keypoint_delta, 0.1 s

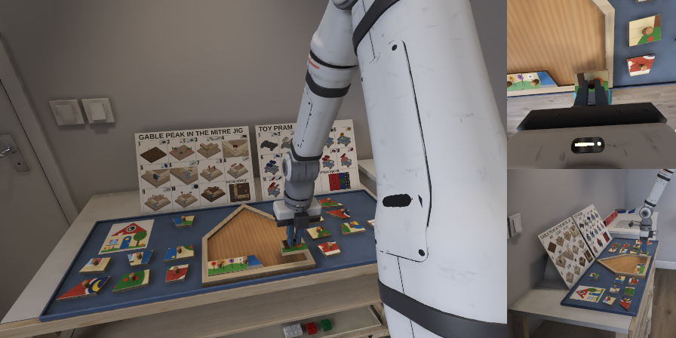R 106 467 476, 0 100 0, 98 -1 18, 11. Camera 548, 0 47 89, 100 1 0

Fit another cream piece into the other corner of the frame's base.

R500505500511500502489501498
